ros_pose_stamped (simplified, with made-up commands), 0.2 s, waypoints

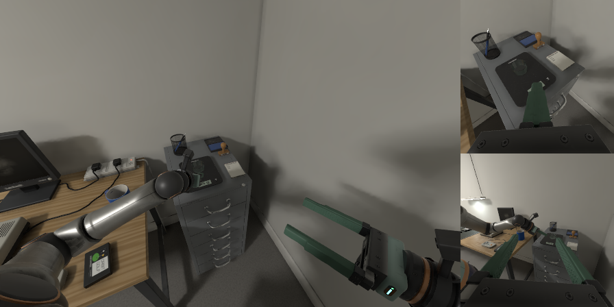R 337 -28 288, 33 94 -7, 93 -34 -14, 80. L 512 313 118, 78 14 -61, 17 -98 0, 0. Camera 121 32 568, 75 29 -59, 37 -93 0
right_pose: {position: {x: 0.3370, y: -0.0277, z: 0.2877}, orientation: {x: -0.626, y: -0.379, z: -0.527, w: 0.432}}
right_gripper: {position: 0.0800}
left_pose: {position: {x: 0.5120, y: 0.3128, z: 0.1180}, orientation: {x: -0.893, y: -0.078, z: -0.441, w: 0.039}}
left_gripper: {position: 0.0000}

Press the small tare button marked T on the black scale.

right_pose: {position: {x: 0.3369, y: -0.0278, z: 0.2876}, orientation: {x: -0.626, y: -0.379, z: -0.527, w: 0.433}}
left_pose: {position: {x: 0.5385, y: 0.2975, z: 0.0982}, orientation: {x: -0.897, y: -0.086, z: -0.432, w: 0.038}}
